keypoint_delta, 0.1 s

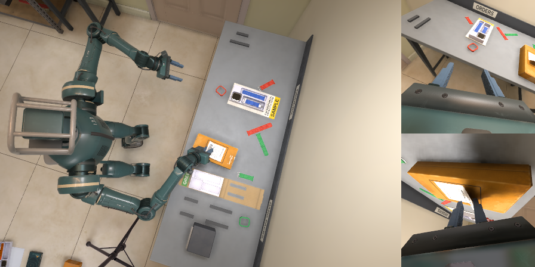R 44 1176 130, 55 74 40, -83 44 34, 23. L -105 1092 525, 82 57 -6, -6 -1 -100, 66. Base. Camera 1243, 0 98 18, 100 0 0

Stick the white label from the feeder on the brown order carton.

R516495494480518507462508514 L500500500
